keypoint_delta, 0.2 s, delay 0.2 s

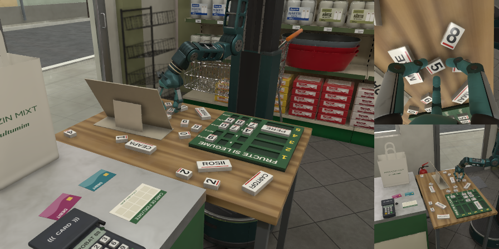R -63 472 1197, -1 100 0, 99 1 14, 45, tips 0 -30 152, 27 16 153, -27 15 153. Base. Camera 500, 0 42 91, 100 0 0

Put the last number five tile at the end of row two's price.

R500507500i500499500m500500500 B500500500
